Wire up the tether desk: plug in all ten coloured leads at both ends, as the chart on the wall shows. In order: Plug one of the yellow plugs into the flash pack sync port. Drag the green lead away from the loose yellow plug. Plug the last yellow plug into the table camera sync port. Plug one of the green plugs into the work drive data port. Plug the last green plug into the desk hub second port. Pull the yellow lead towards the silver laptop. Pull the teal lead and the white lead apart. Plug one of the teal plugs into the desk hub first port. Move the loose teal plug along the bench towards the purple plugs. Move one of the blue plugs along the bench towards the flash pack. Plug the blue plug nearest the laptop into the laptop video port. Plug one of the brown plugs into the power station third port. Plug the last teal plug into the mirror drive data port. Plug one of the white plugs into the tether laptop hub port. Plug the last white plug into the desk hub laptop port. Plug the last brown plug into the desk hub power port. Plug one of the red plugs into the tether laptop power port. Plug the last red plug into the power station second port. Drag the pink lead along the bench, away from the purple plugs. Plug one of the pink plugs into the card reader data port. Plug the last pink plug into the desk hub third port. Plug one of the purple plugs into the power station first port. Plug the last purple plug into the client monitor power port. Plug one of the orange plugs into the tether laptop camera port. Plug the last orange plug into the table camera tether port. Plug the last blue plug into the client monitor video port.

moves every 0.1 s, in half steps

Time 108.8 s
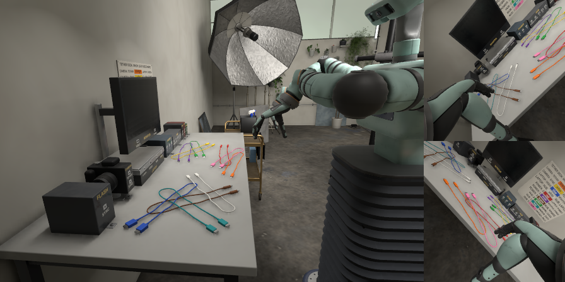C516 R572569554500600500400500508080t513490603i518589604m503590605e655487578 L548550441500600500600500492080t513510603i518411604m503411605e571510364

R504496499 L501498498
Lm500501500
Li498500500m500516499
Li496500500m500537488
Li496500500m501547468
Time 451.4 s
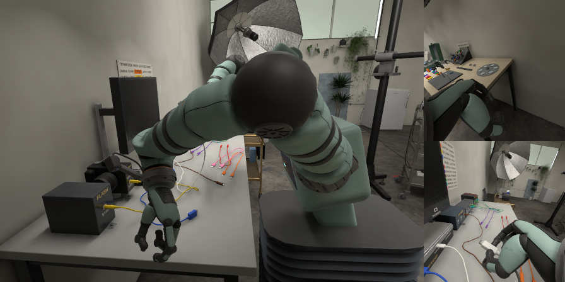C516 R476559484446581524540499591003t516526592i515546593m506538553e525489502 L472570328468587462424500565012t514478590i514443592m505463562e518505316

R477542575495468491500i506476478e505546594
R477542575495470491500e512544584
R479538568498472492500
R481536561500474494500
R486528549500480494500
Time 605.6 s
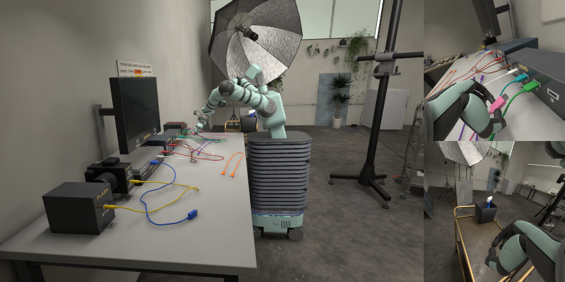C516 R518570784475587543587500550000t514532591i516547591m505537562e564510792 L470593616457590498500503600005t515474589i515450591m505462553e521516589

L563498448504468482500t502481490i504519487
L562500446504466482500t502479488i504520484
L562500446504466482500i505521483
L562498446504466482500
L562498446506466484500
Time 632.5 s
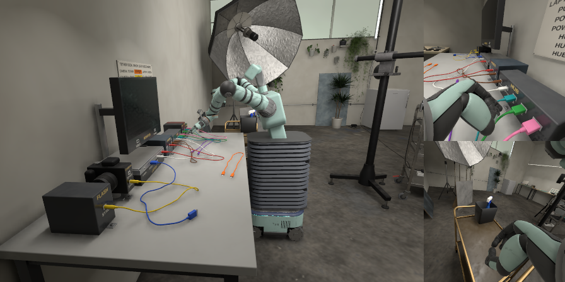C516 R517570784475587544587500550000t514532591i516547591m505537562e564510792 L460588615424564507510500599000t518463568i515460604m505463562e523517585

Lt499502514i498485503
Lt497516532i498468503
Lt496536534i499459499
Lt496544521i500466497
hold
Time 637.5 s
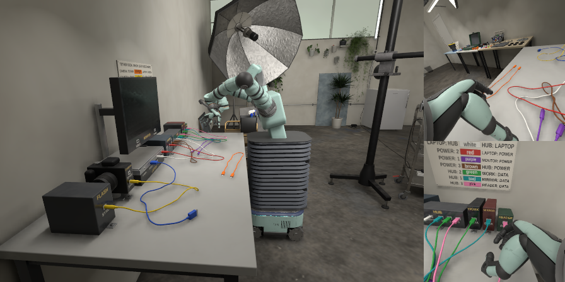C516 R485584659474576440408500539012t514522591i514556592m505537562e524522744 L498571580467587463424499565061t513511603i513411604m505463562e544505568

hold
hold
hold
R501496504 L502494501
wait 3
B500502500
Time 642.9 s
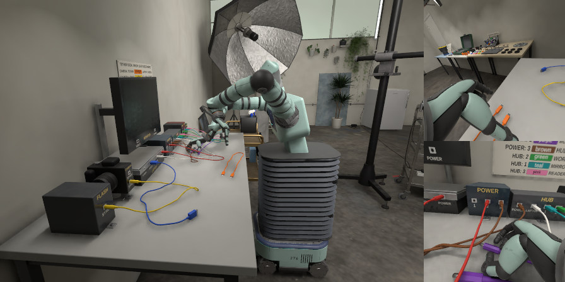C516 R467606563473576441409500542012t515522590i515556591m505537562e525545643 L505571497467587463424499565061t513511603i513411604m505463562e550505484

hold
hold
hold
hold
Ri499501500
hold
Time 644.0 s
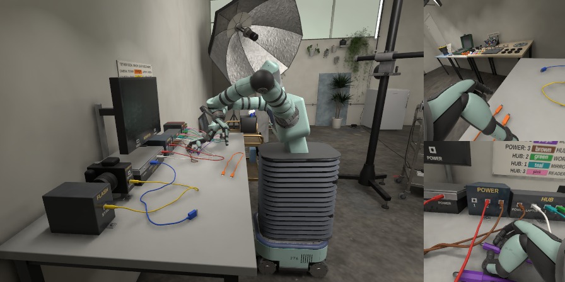C516 R467606563473576441409500542006t515526590i515553591m506537562e525545643 L505571497467587463424499565061t513511603i513411604m505463562e550505484

Rt499497500i500496500
Ri500496500
Ri500496500
Ri500496501
Ri500496501
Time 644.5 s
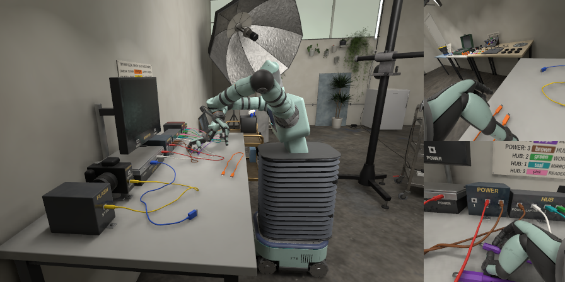C516 R467606563473576441409500542005t515524590i515548591m506536562e525545643 L505571497467587463424499565061t513511603i513411604m505463562e550505484

Ri500496500
Ri500499500
Rt501510497i502491495m500500499
Rt502519491i504484488m500500497
Rt503524487i505480483
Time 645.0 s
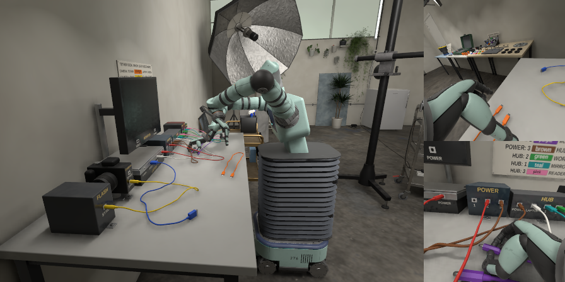C516 R467606563473576441409500542002t515525590i516544591m506536561e525545643 L505571497467587463424499565061t513511603i513411604m505463562e550505484

Rt502524486i505480483m500500497
Rt502524485i505479483m500500497
Ri506478482
Rt503525484i506478481m500500497
hold
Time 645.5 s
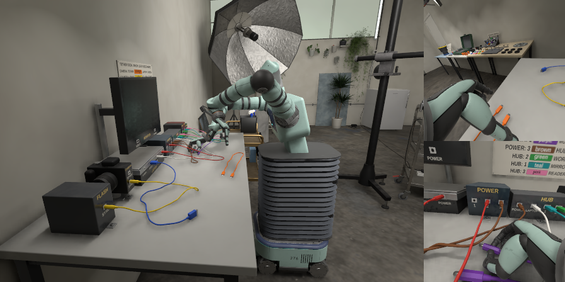C516 R468606563473576441409500542001t515527591i516545592m506537556e525545643 L505571497467587463424499565061t513511603i513411604m505463562e550505485

R502494506
R505484511t503525483i506477480m500500498
R514466529t503523485i506478482
R527448555498502501500t502520488i505481485m500500498
R530434556498510501500t501516491i503484489m500501498
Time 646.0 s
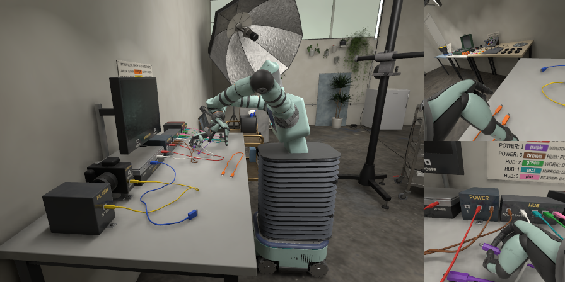C516 R471598571471575441410500544001t515527591i516544593m506537553e525539651 L505571497467587463424499565061t513511603i513411604m505463562e551505484

R525424541500520500500t502517490i504483488
R528434534502528499500t502520488i504482485
R538454540501532498500t503522486i505480483e515442494
R544472548501534498500t503524484i506478481e518438491
R548484553502536499500t503526482i506477478e517448485
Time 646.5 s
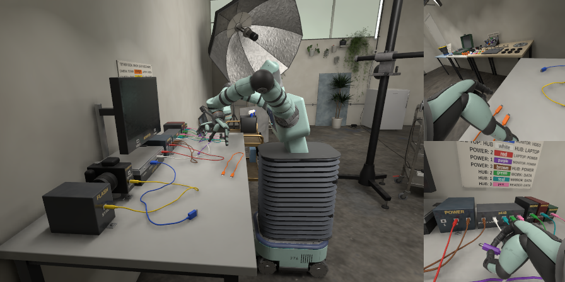C516 R480586583456575451426500567001t515527591i516544593m506538552e529521653 L505571497467587463424499565061t513511603i513411604m505463562e550505484

R548490555502536499500e518454483
R548492555501536498500i506477479e520456480
R549496553503536497500
R549496553504536499500
R548496553502536499500
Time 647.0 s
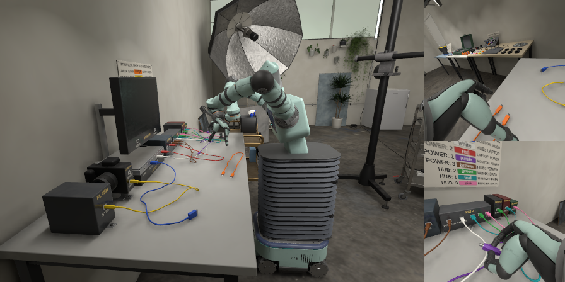C516 R493585598443576468451500587001t513527591i516544592m506538552e534510650 L505571497467587463424499565061t513511603i513411604m505463562e551505484

R549496553501536498500
R549496553501536498500
R548498553501536498500
R548496553501536498500
R548496553502536499500
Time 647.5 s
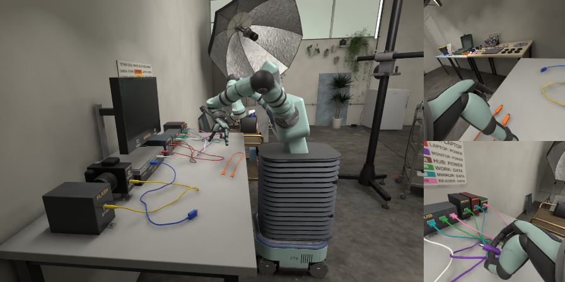C516 R505584613437577488482500598001t513527591i516544592m506538552e536507650 L505571497467587463424499565061t513511603i513411604m505463562e551505484

R548496553502538499500
R548496553499536498500
R542496549499530498500
R534498541501524498500
R523498525502514499500t505524483i505479482
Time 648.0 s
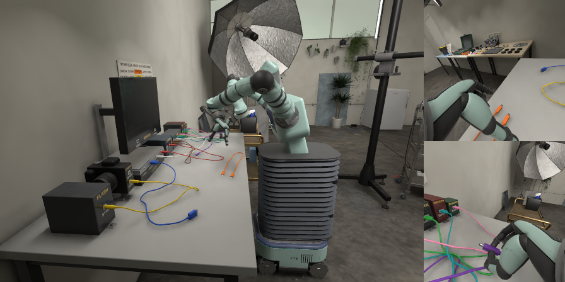C516 R516584626437577506509500600001t513527591i516544592m506538552e536506654 L505571497467587463424499565061t513511603i513411604m505463562e551505484

R511498510t504520487i504482486
R505496503502502499500t504516491i503486490m500501499 L502496501
Rt503514493i503488492
Rm499500500
Rt502515492m500500501 B500501500
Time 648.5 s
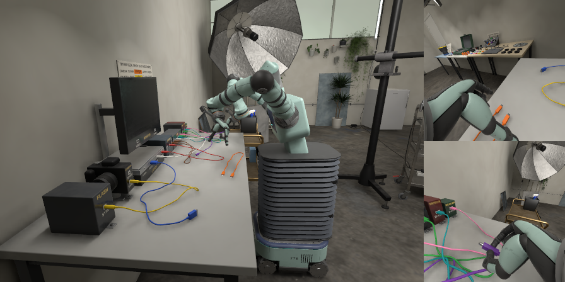C516 R517584626437577507511499599002t516526592i516544592m505538551e536506654 L505571497467587463424499565061t513511603i513411604m505463562e551505484

B502506500
R502498501 B506515500
B511524500
B515533500
B518541500
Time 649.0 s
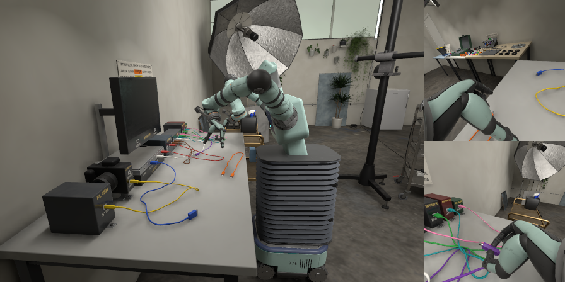C516 R510584615437577507511500599002t516526591i516544592m506538552e531506644 L498570485467587462424499565061t513511603i513411604m505463562e545505475

R501496496500500500500 B520547500
R503496497 B523553500
B525557500
B525559500
B526560500
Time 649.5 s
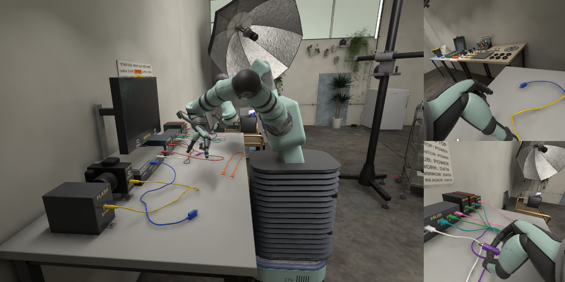C516 R494584585437577507511500599002t516526591i516544592m506538552e516506616 L482571455467587463424499565061t513511603i513411604m505463562e530505446

B526560500
B525557500
B523553500
B520547500
B517541500
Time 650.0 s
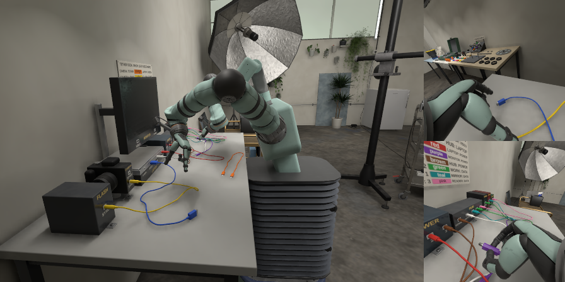C516 R479584556437577507511499599002t516526591i516544593m506538552e500506587 L467571427467587463424499565061t513511603i513411604m505463562e514505417

B514533500
B511524500
B507515500
hold
hold
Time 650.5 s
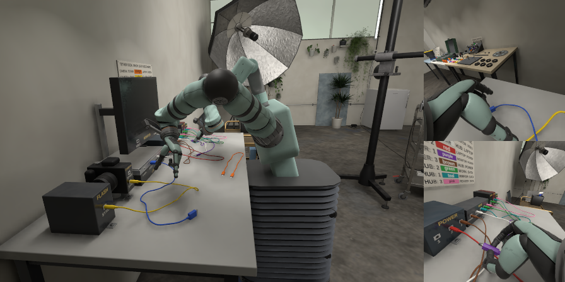C516 R474584547437577507511500599002t516526591i516544593m506538552e494506576 L462571418467587463424499565061t513511603i513411604m505463562e508505406

Rt501515492
hold
hold
hold
hold
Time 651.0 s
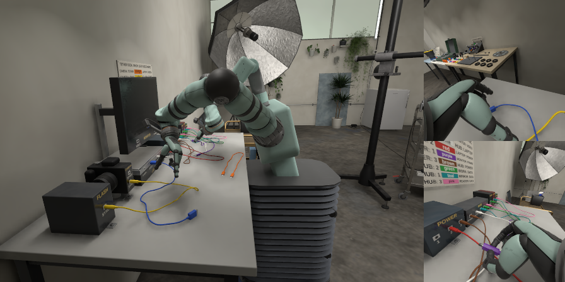C516 R474584547437577507511500599002t515526591i516544593m506538552e494506575 L462571418467587463424499565061t513511603i513411604m505463562e508505406

hold
hold
R485504504
R464510504
R444516507t501516492i503486491
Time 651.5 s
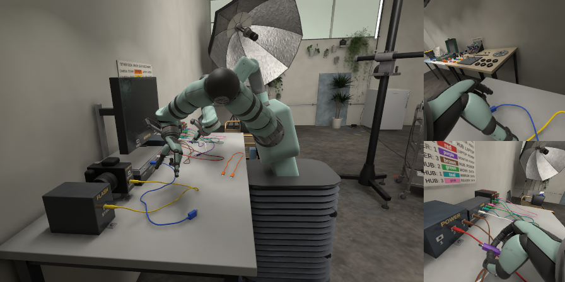C516 R468586548437577507511500599002t515526591i516544593m506538552e493507576 L462571418467587463424499565061t513511603i513411604m505463562e508505406

R428522509t502518490i504484489
R424526510t502520488i504482486
R426524510t503523486i505480484
R442516507t503524484i505479482
R460510507498498501500t504526482i506477479
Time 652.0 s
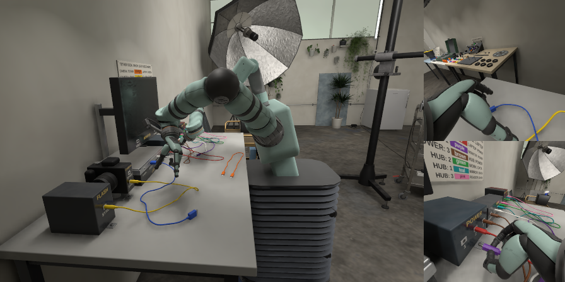C516 R449593550437578507511500599002t515527591i516544593m506538552e490514577 L462571418467587463424499565061t513511603i513411604m505463562e508505406

R478506504
R490502503t504525483i506478481
R496498501t503521487i505481485
Rt502517490i504484488m500500499
R501498502t502514492i503487491
hold
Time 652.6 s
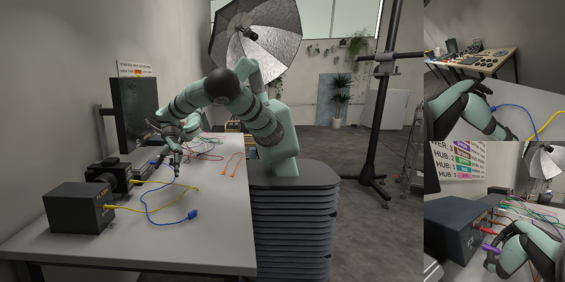C516 R446594551437578507511500599002t515527591i516544593m506538552e489516578 L462571418467587463424499565061t513511603i513411604m505463562e508505406

Rm500500501
hold
hold
R496496501499502498500
R488496501499504496500
R486496502501506496500
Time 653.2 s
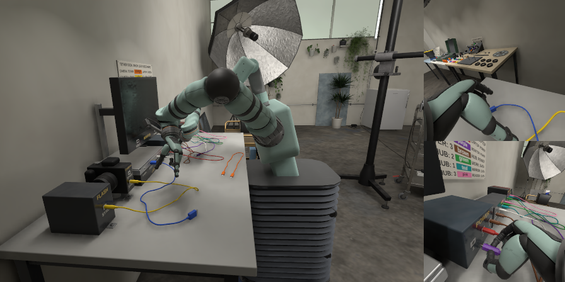C516 R444594551439579508513500599002t515526591i516544593m506538552e489516577 L462571418467587463424499565061t513511603i513411604m505463562e508505406

R486496502501506496500
R490496501
R494498502
R495498503
R495496503
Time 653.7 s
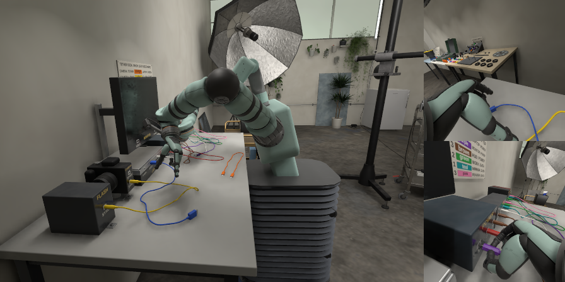C516 R441594551441580509515500599002t515526591i516544593m506538552e488517576 L462571418467587463424499565061t513511603i513411604m505463562e508505406

R492496502500502500500
R492496500500504500500t502517491i503485489
R494498500498504501500t503519489i504483487
Rt504521487i505481484
R496498501t504523486i505479482
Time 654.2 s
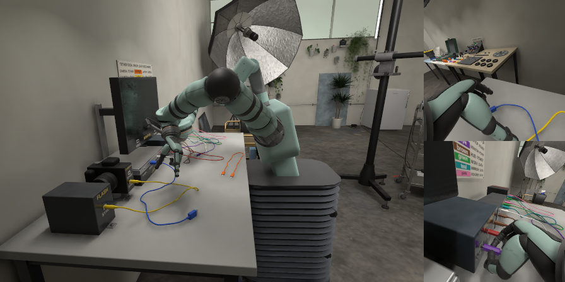C516 R440594551441580510517500599002t514527591i516544593m506538552e488517576 L462570418467587463424499565061t513511603i513411604m505463562e508505406

Rt505525484i506478480
R496498501t505526483i506477479
R494498502t505526482
R492500502500502500500
R490500501500504500500
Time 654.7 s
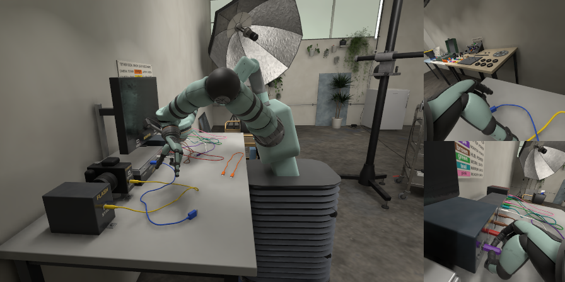C516 R440594551441580511518500598002t513527591i516545593m506538552e488518576 L462570418467587463424499565061t513511603i513411604m505463562e508505406

R488500501500504500500
R486498502
R484498502500502500500
R486500502
R488498501
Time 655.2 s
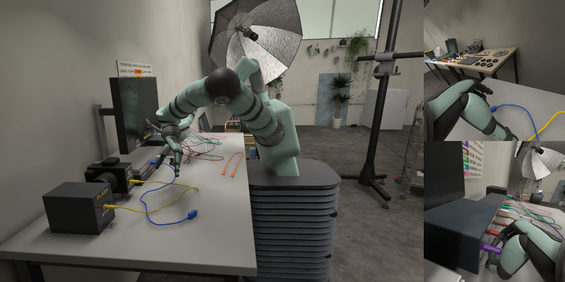C516 R439594551442580512520500598001t512528591i516545593m506538552e488518575 L462570418467587463424499565061t513511603i513411604m505463562e508505406

hold
hold
R492500502t505520488i505480484
R496500501t502507497i502492496
R501500502t500499500i500500501
R502498501t500498500i500501500
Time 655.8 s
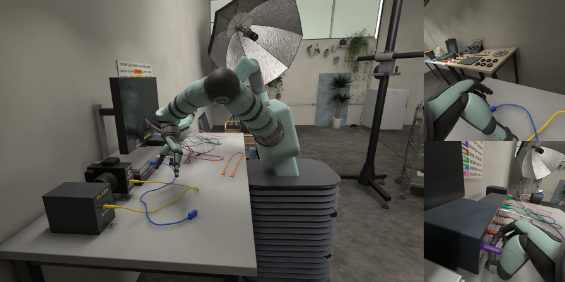C516 R439594551441580512520500598003t512526591i517546594m506538552e488518575 L462571418467587463424499565061t513511603i513411604m505463562e508505406

Rt500498500i498502500
R506496500t500498500i499502500
R516484500t500495499i499506499m500499501
R529472500t501494500i498511498m500499505
R552458502499506498500t502498500i499508498m500498506
